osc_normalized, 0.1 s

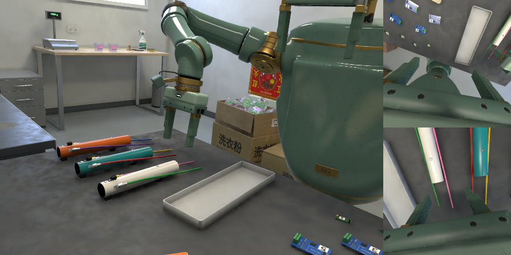R 429 -296 83, 18 -1 -98, -9 -100 -1, 70. L 412 -7 329, 0 0 -100, 0 -100 0, 110. Camera 1000 190 344, -75 -59 -29, -63 77 7

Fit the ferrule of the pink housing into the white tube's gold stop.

[0.000, -0.001, 0.034, 0.000, 0.000, 0.000, -0.36, 0.000, 0.000, 0.000, 0.000, 0.000, 0.000, -1.00]
